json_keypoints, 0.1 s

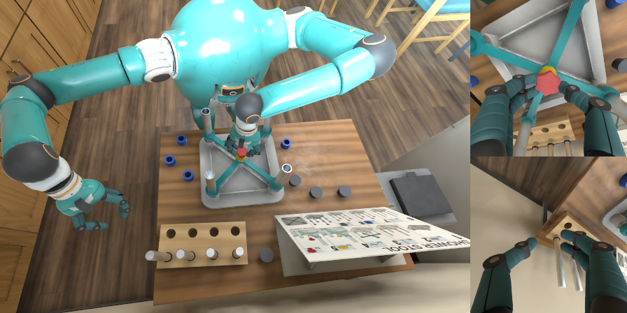R 460 -476 205, 30 11 -95, -35 94 0, 36, tips 0 -27 145, 12 27 147, -12 27 147. L 375 -69 145, -2 0 -100, 67 74 -1, 29, tips 0 23 145, 12 -24 146, -12 -22 145. Base. Camera 669 -243 787, -40 20 -89, 38 92 4
{"right": {"points": [423.6, -489.8, 318.6, 469.4, -503.0, 204.9, 449.8, -450.0, 204.9], "thumb": [0.0, -27.0, 145.1], "index": [11.5, 26.6, 146.5], "middle": [-11.5, 26.5, 146.6]}, "left": {"points": [377.5, -69.6, 265.2, 391.1, -51.3, 144.9, 358.7, -87.5, 145.6], "thumb": [0.0, 22.9, 144.9], "index": [11.5, -24.0, 145.9], "middle": [-11.5, -21.6, 145.4]}, "base": [0.0, 0.0, 0.000]}

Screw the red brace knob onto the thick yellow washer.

{"right": {"points": [423.6, -489.7, 318.7, 469.4, -503.0, 205.0, 449.7, -449.8, 205.0], "thumb": [0.0, -26.9, 145.1], "index": [11.5, 27.0, 146.5], "middle": [-11.5, 26.6, 146.6]}, "left": {"points": [375.4, -72.0, 265.2, 388.8, -64.3, 145.0, 357.6, -77.0, 145.5], "thumb": [0.0, -6.4, 131.2], "index": [11.5, 1.9, 136.9], "middle": [-11.5, -1.5, 138.0]}, "base": [-0.1, 0.0, 0.000]}
